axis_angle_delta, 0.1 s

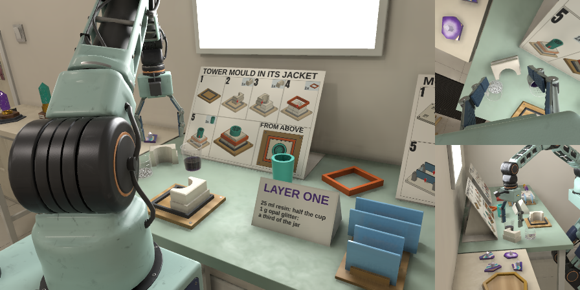R 552 360 897, 0 0 -100, 66 -75 0, 103. Base. Camera -181 -325 1230, 78 51 -36, 53 -85 -6

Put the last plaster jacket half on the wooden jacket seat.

position: 0.7 0.7 -1.4; rotation: 0.27 -0.33 -0.90 1.7
